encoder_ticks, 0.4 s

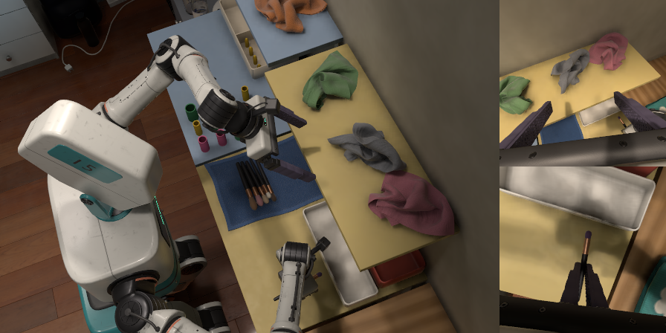R joints 106 51 -118 115 93 -72 53, 410 -229 64, 0 0 -100, 14 -99 0, 11. L joints 120 6 -69 82 -99 99 -119, 503 -53 464, 62 -17 -77, -26 -97 0, 128. Torso joints 301. Base. Camera 267 -600 1515, 9 46 -88, 93 -35 -9
3256,2625,706,3354,3106,1231,2654,11,3412,2120,1259,2979,919,3172,692,128,301,0,0,2048

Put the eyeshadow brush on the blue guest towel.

3236,2475,748,3322,3130,1233,2588,9,3412,2121,1259,2981,919,3172,692,128,301,0,0,2048
